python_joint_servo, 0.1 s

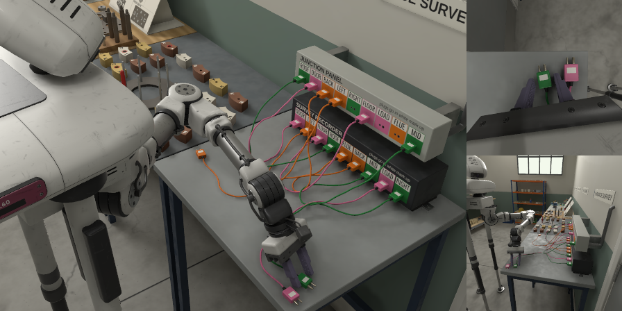R joints -32 90 98 137 -72 -57 -23, 516 -304 17, 5 -50 -86, -100 -8 -1, 38. Torso joints 621. Base. Camera -122 -757 941, 54 58 -60, 73 -68 0
arm.servo_j([-0.567, 1.567, 1.702, 2.391, -1.262, -0.993, -0.407])
arm.gripper.move(0.038)
torso.move(0.621)
base.move(0.000, 0.000, 0.000)

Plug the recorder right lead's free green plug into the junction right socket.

arm.gripper.move(0.000)
